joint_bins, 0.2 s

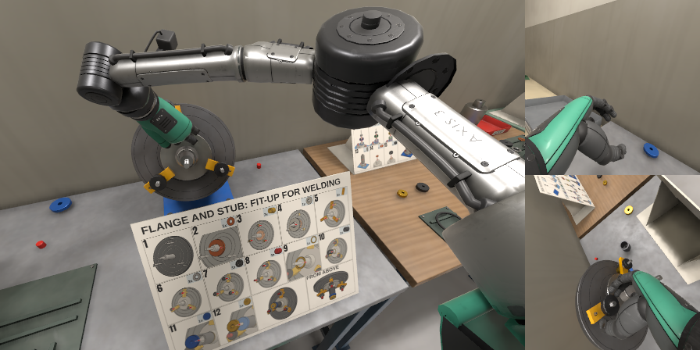R joints 105 3 -103 71 69 -90 -138, 611 9 307, 90 2 -43, -33 -59 -74, 50, tips 15 15 124, 24 79 125, 6 79 125, -10 40 65, -22 39 60. L joints 91 87 -126 100 -40 -38 -173, 534 502 164, 83 -24 -51, -47 -80 -38, 52, tips 16 -13 124, 24 -80 125, 6 -81 125, -10 -40 66, -21 -39 60. Torso joints 365. Base. Head -18 40. Camera 92 -26 565, 71 -24 -66, -31 -95 1

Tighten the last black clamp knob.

129 115 110 131 98 109 79 133 128 128 128 128 128 128 128 128 128 128 128 128 128 128 128 129 129 128 129 129 129 126 139 128 128 128 128 128 128 128 128 128 128 128 128 128 128 128 127 128 128 128 128 128
